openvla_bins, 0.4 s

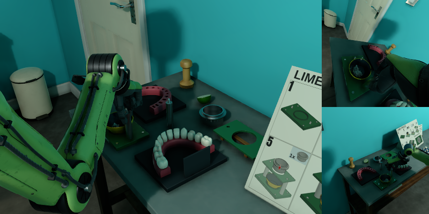R -93 24 952, 8 85 52, 30 -52 80, 12, tips 17 27 124, 16 64 125, 7 44 70, -10 41 61. Base. Camera 589, -7 -86 -51

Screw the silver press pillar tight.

128 128 128 128 128 128 6 118 135 128 139 122 128 128 128 128 128 128 128 128 128 128
